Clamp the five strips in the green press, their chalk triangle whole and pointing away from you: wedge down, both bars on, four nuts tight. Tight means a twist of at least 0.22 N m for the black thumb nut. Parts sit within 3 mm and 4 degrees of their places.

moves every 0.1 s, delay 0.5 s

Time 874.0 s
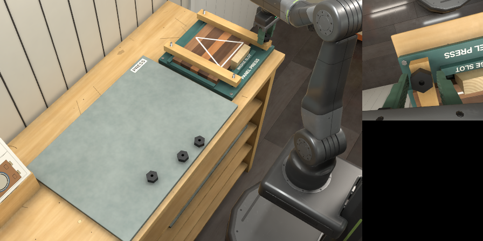C554 R573775538500600500440500420043e595678456

R500499499501443500500
R500499499500444500500
R500500500500444500500
R500500500500443500500
R500500499500443500500
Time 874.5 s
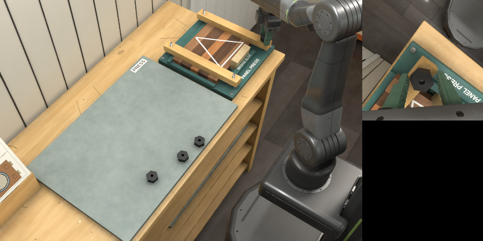C554 R573775538500600500533500406043e595678456

R500499499500443500500
R500499499500443500500
R500500499500444500500
R500500499501444500500
R500500499501443500500
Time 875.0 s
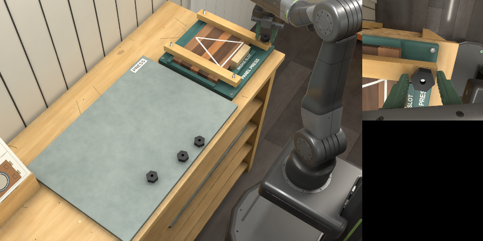C554 R573775538499600500598500481043e595678456

R500499499500443500500
R500499500500443500500
R500499500501443500500
R500500499501444500500
R500500499500444499500
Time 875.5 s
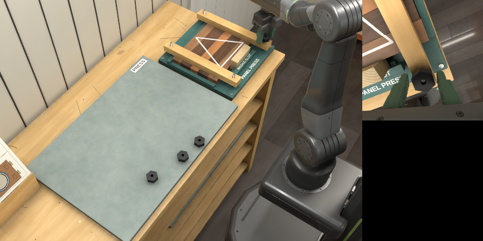C554 R573775538499600500566500575043e595678456

R500500499500443500500
R500499499500443500500
R501499499501445500481
R500499499501450500500
R500500499500459500500
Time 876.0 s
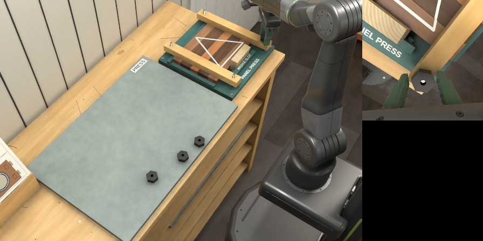C554 R573775538500600500468500595043e595678456

R500500500500476500500
R500500500
R500500500500499500500
hold
hold
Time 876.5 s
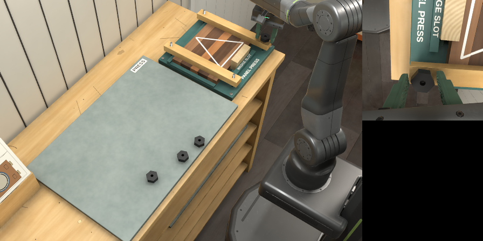C554 R573775538500600500405500531035e595678456

hold
R500500500500516500500
R500500500500534500500
R500500500500546500500
R500500500500553500500
R500500500500556500500
R501500499500557500500
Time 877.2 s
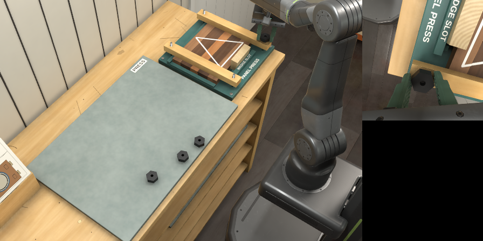C554 R573775538500600500405500531034e595678456

R501500499500557500500
R501500499500557500500
R501500499500557500500
R501500498500557500500
R501500498500556500500
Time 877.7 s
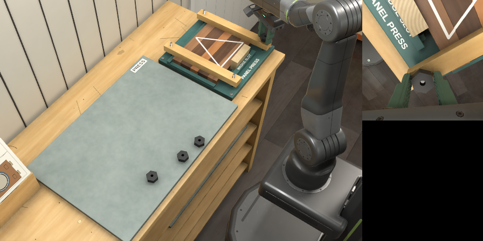C554 R573775538500600500470500595034e595678456

R501500498500556500500
R501500497500557500500
R500500497500557500500
R500500497500557500500
R500500497500557500500
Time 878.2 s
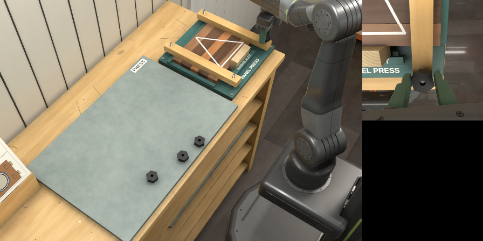C554 R573775538500600500567500574034e595679456

R500500497500557500500
R499500497500557500500
R499500497500557500500
R499500497500556500500
R498500497500556500500
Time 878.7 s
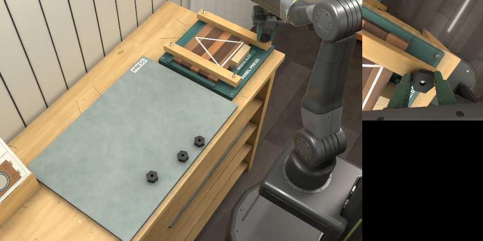C554 R573775538500600500598500479034e595679456

R498500498500557500500
R498500498500557500500
R498500498500556500500
R498500498500553500500
R498500499500547500514
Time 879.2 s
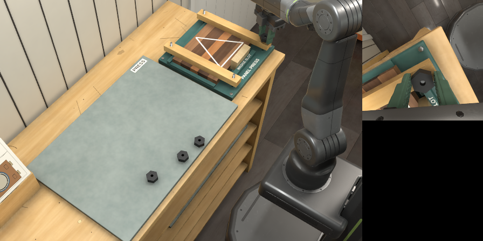C554 R573775538500600500531500405034e595679456

R498500499500535500500
R498500499500522500500
R498500499500510500500
R498500499500503500500
hold
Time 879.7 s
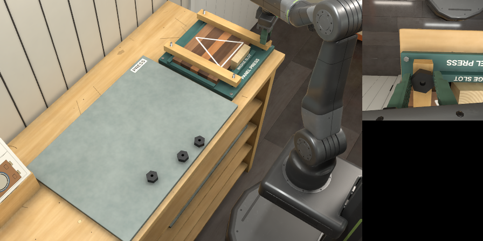C554 R573775538500600500439500421034e595678456

hold
hold
hold
hold
hold
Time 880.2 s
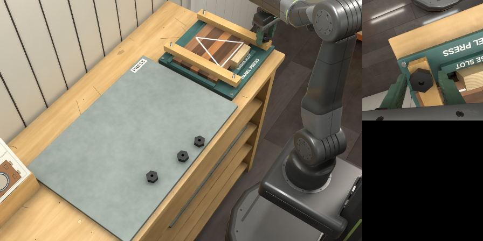C554 R573775538500600500424500435048e595679456

R501499500
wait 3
R500487499
R499476496500497500504
R492479484500482500500
R484489472500466500500
R479497464500456500500
R478500461500452500500
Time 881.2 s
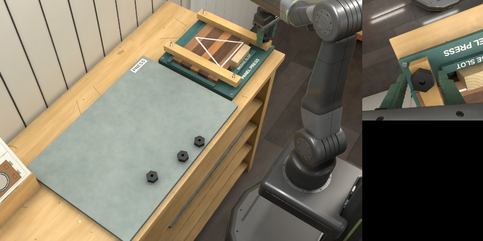C554 R573773538500600500424500435048e595678456

R477502460500451500500
R478502461500451501500
R478503461499451501500
R477503461499452500500
R477502461500452500500
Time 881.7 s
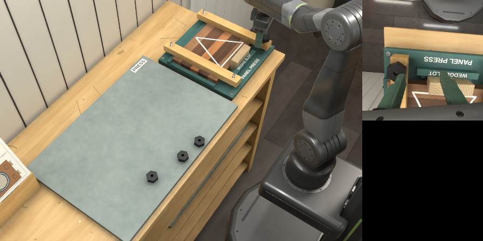C554 R565768524500600500475500403052e599676444

R477502461500451500500
R478502461499451501500
R477503462499451500500
R477503461500451500500
R477503461500451500500
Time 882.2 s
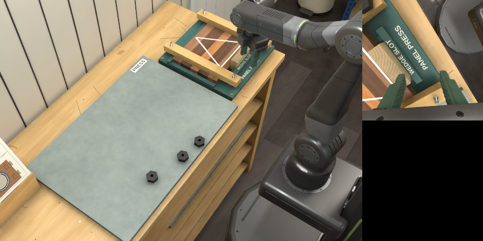C554 R553769503500600500560500420052e605676435

R478502461499451500500
R477502462499451500500
R477502462499452501500
R477503462499452501500
R477503461499451500500
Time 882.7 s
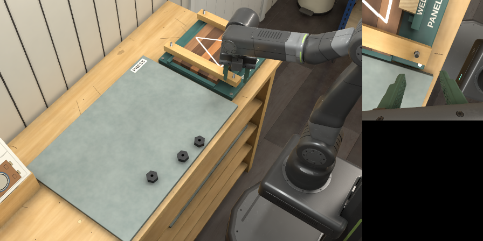C554 R541770482500600501600500499052e610676433

R476503461500451500500
R476502461500451500500
R477502462499452500500
R478503463499453500500
R480503466499456500500
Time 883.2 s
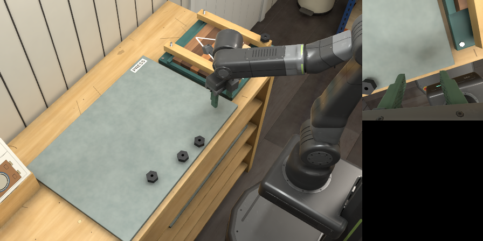C554 R529772462500600500563500578052e609676435

R484502473500465500500
R488501481500475501500
R494500490499487501500
R498499497499496500500
hold
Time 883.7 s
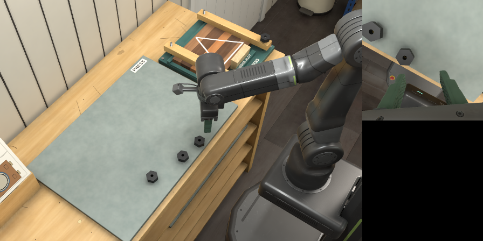C554 R517773442500600500481500598052e600676435

hold
R501500501
hold
R501500501
R501500502
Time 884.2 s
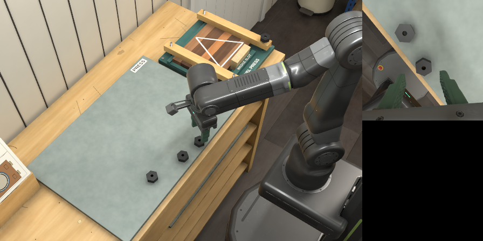C554 R513774436500600500458500591052e597676434

hold
hold
hold
R501509501
R501519501
R500524501
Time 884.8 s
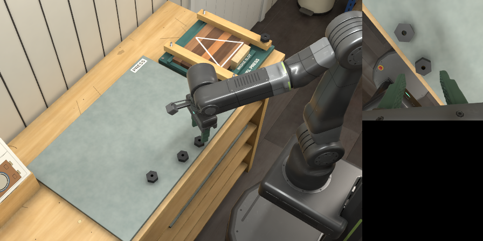C554 R513774437500600500459500591052e597676434

R500523500
R500521500
R501517500
R501510501
hold
R500500500
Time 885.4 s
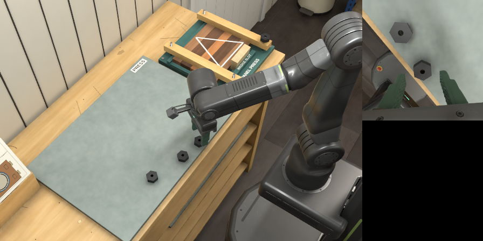C554 R513782437500600500459500591052e593677433

R500499500500500500472
hold
hold
hold
hold
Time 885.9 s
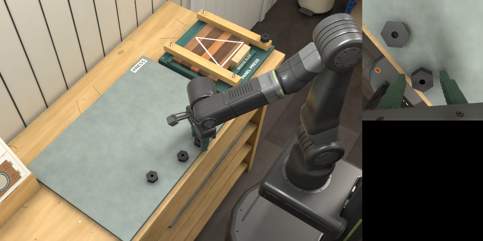C554 R514788437500600500459500591052e590677433

hold
hold
hold
hold
hold
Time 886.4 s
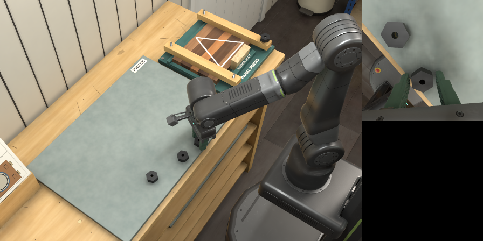C554 R513788437500600500459500591035e590677433

R500500500
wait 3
R500487500
R500473500
R501462501
R502457505500498500500
R502459519500494500500
R502466535500489500500
R502480551500484500500
R503492561501481500500
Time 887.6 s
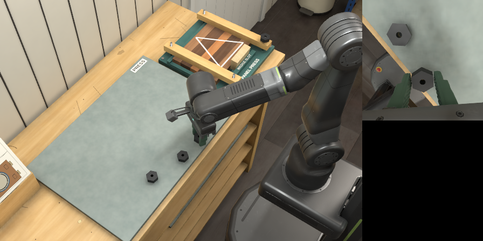C554 R513778437500600500459500591035e595676434

R504499566501480500500
R504500566501479500500
R503501566501479500500
R503501566501479500500
R503501566501479500500
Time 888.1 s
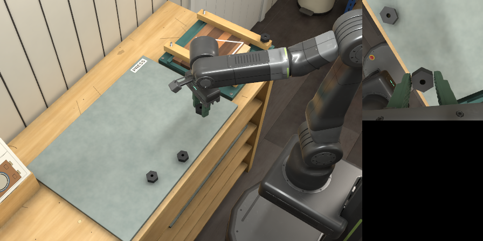C554 R514764457500600499439500580035e600676436

R504500566501479500500
R504500566501479500500
R503501566501479500500
R503501566501479500500
R503501566501479500500
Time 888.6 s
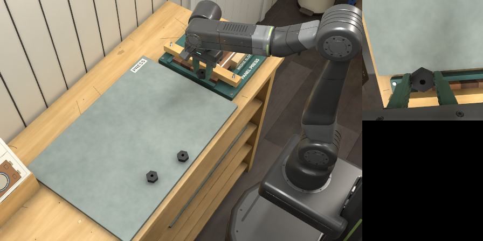C554 R516764492500600499414500551035e589677442

R504500566501479500500
R504500566501479500500
R503500565501479500500
R503501564501479500500
R504502562501480500500
